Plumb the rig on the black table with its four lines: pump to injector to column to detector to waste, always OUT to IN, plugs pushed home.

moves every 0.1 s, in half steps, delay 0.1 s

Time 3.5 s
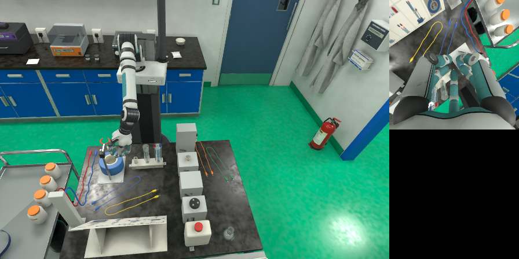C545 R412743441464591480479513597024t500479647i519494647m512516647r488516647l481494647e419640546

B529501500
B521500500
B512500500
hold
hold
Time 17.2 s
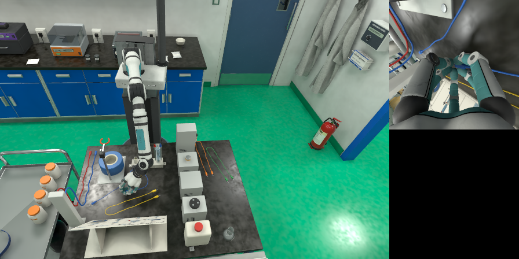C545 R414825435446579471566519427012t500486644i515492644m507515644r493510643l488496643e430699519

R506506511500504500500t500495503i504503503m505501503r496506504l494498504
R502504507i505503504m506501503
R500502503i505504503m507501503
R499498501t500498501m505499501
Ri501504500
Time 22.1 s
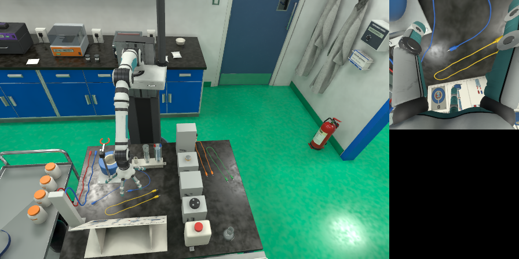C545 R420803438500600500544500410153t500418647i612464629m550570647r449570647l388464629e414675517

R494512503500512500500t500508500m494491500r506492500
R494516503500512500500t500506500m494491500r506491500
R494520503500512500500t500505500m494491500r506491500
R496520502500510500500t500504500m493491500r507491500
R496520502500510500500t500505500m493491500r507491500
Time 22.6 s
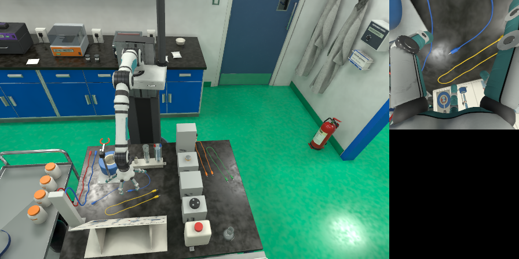C545 R419808438500600500534500406124t500429647i613464629m541556647r459556647l387464629e414680516

R496520502499508499500t500506500m493491500r507491500
R496520502t500507500m493490500r507491500
R497520503t500507500m493490500r507491500
R497520503500500500500t500508500m493490500r507490500
R499518501t500508500m493490500r507490500
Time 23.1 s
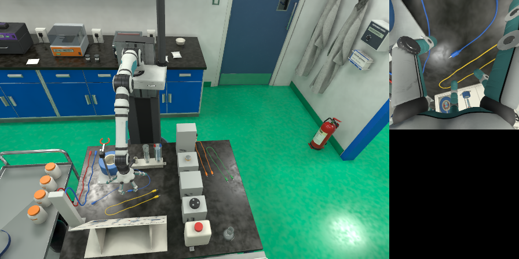C545 R419814438500600500530500405095t500439647i613464629m531543647r469543647l387464629e413685516

R499516501t500508500m493490496r507490497
R499512501t500509500m493490492r507490493
R499506501t500510500m493491489r507490489
R497504503t500511499m494492490r506491489
Rt500511495m494492493r506492492
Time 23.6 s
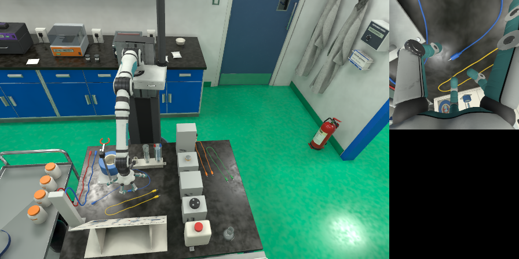C545 R419817438500600500530500405061t500453647i613464629m520528636r480528637l387464629e413688516

Rt500511491m494491496r506492496
Rt500511488m494492498r506492498
Rt500511490m497495499r503495499
R499500501t500510494m497496500r503496500
R500514500t500508498m498497500r502497500
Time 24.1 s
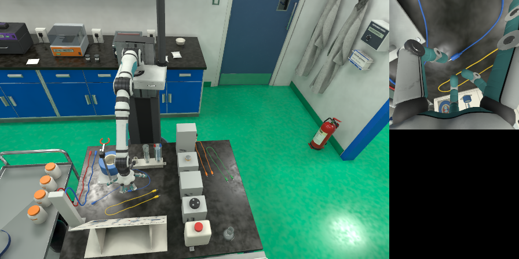C545 R419818438500600500530500405034t500470633i613464629m513518632r486519632l387464629e413688516

R500532500500502500500t500506499
R500544500t500505500
R501548501t500505500
R500542503t500503498i499500501m498498498r502498498l501500501
R499530501t500501500i501500500m500500501r501500500l500499500
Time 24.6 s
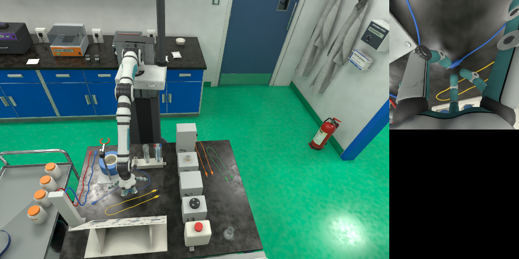C545 R419829438500600500529500404025t500479632i612464629m512516632r488516632l387464629e414701516

R499520501t500501500m499500500r500499500
R497514503t500504498i497501503m498497498r502497498l503501502
R499506501t500501500i499500500m500501500r499500500l500501500
Rt500500501l499500499
Ri502499498m502502502r499502502
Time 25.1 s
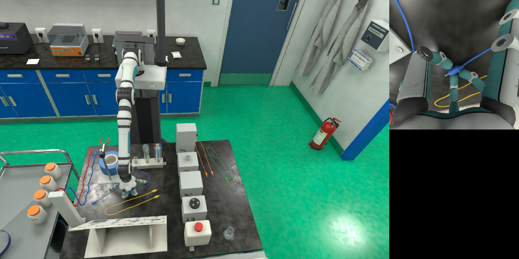C545 R419832438500600500529500404021t500481631i610464632m510515631r489515631l388464630e414705517

Rm502502502r499502502
Rt500500501i503499497m501500501r500500501
Rt500504501m498497501r502497501
Rr503497501
Rt500504500m497496500r503496500
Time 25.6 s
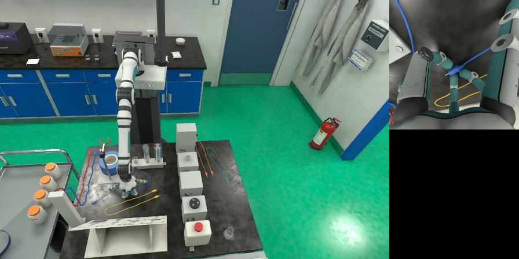C545 R419832437500600500529500404017t500484632i610464632m510514633r490514633l387463629e414705517

Rt500505500m497496500r503496500
Rt500505500m497496500r503496500
Rt500500499m500500499r500500499
Rt500501498i501500499m499498498r501498498l503501503
Rt500502497i498501502m499498497r501498497l506502505
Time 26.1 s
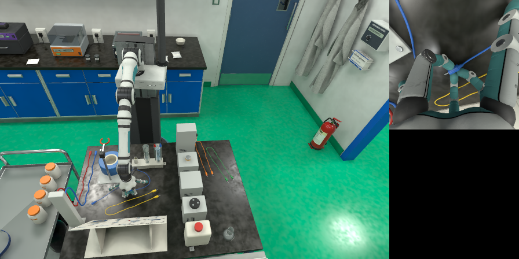C545 R419832437500600500529500404013t500486632i610464632m508512632r492512632l387463629e414705517

Rt500503498i496502504l506502505
Ri495502504l506502505
Ri494502505m499498499l506502505
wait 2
R497500503i494501505l506502505
R497494503
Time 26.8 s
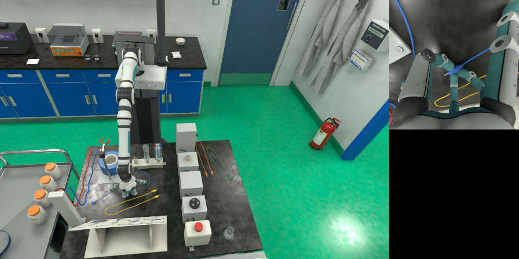C545 R419832438500600500529500404012t500486632i608465634m508512632r492511632l392465634e414705517

R497486503
R499482501i496501503r501498499l506502505
R499478501
R499476501
R499474501i499501501l500499500
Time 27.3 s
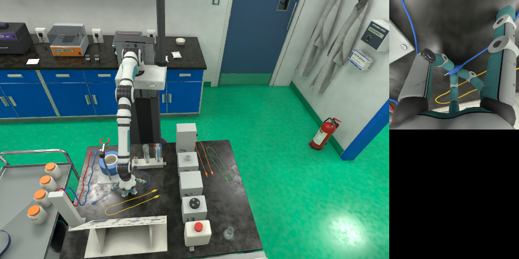C545 R419828438500600500529500404012t500486632i602467638m508512632r492511632l399467639e414700516

R499472501
R497470503
R499476501
hold
hold
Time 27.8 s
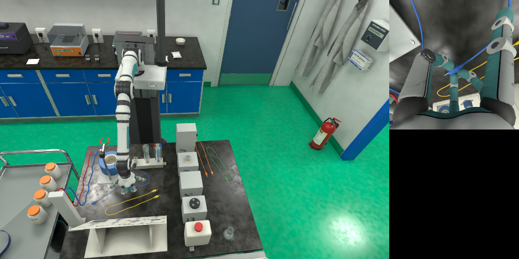C545 R419822438500600500529500404012t500486632i602467639m508512632r492511632l399467639e414694516

hold
R497482503t500503498i501499499m498497498r502497498
R497464503t500506496m497495496r503495496
R499444501t500507495i499500500m496494495r504494495l500501500
R499428501m496495496r504495496l501501501
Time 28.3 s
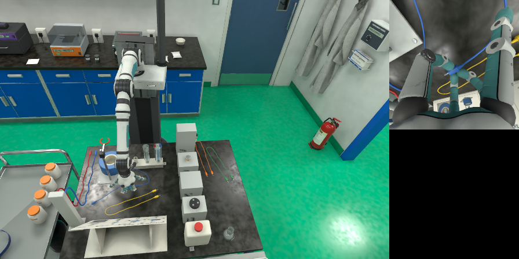C545 R419818438500600500529500404011t500486632i601467639m508511632r492511631l399467639e414687516

R499410501
R497396503i502500499l502501501
R497384503l501500501
R497376503
R497374503500498500500l502501501
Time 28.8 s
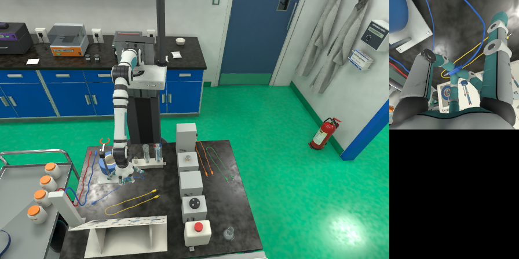C545 R419791438500600499529499404010t500487631i599468641m507511631r493511631l401468640e413664520

R497374503497494500500r503494496l502501501
R499374504490488499500
R499374504484482499500m497494496l503501502
R497372506477476501500
R497374506470470502500
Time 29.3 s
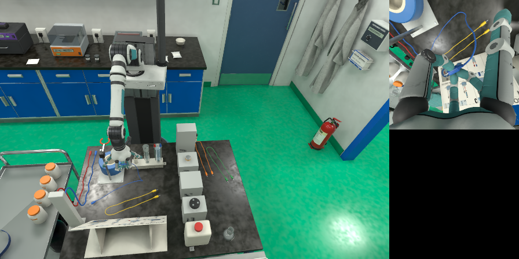C545 R419758438501599490539490409010t500487631i600468640m507511631r493510631l403469642e412638533

R499374507465464505500
R497374509462462508500
R497374509461460513500
R496376507458458516500
R497378509454458520500
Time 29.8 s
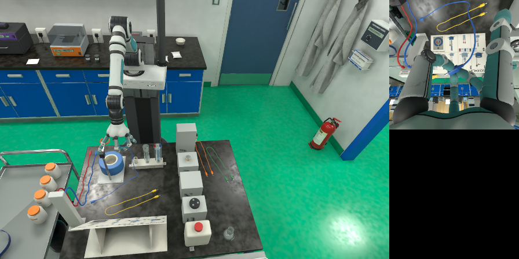C545 R419724438502590457569468436010t500487631i600468640m507511631r493510631l405469643e411616557

R496378510453460524500
R496376510453462527500
R497376509453466530500
R496378510454470531500
R497384509459474530500
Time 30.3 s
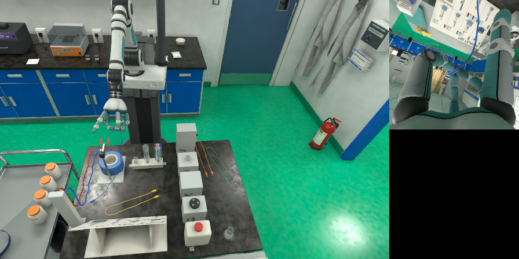C545 R419690439504564424593470480010t500487631i600468640m507511631r493510631l405469643e409605581

R496416507471484519500
R496452504485492510500
R497472503492496506500
R497474503493496504500
R496472504492496506500
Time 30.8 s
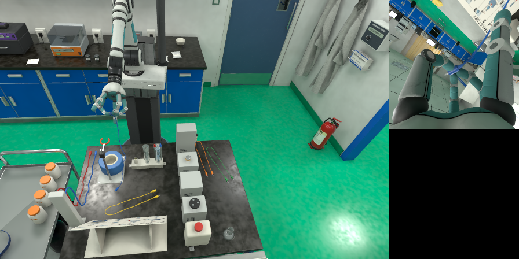C545 R419673440505549413598482496010t500487631i600468640m507511631r493510631l405469643e409603589

R496470504492496506500
R496470504492496506500
R496470504490496505500
R496464504489496506500
R496430507486496512500
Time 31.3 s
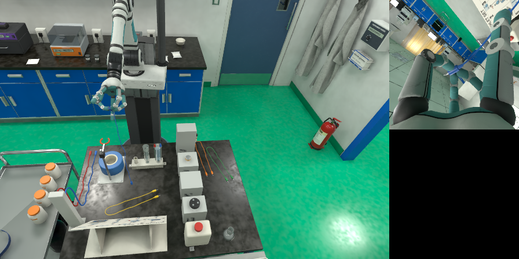C545 R419665440506542410599488501010t500487631i600468640m507511631r493510631l405469643e408603593

R496402510482494516500
R498416511483496512500
R499450507
R499468501497500503500
R496472502
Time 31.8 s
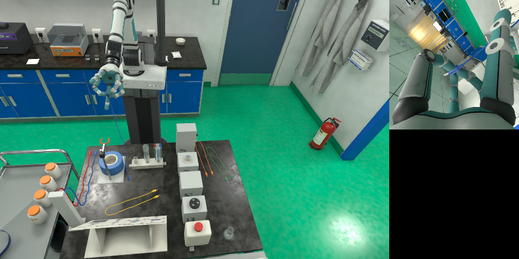C545 R419647442506533406600497506010t500487631i600468640m507511631r493510631l405469643e408602600

R496472504499500501500
R497470506497500500500
R497468506
R497470506499498501500
R497458506497498503500
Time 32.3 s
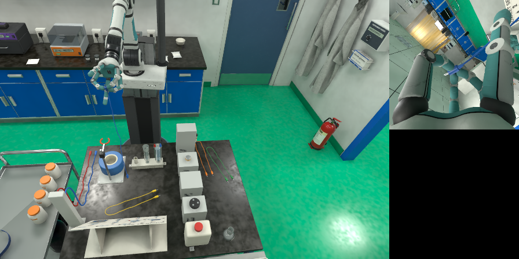C545 R419639442505531405600499505010t500487631i600468640m507511631r493510631l405469643e408602602

R496422507
R495388512
R496374516
R496374516
R498374514t500507495m498495497r502495497l499500499
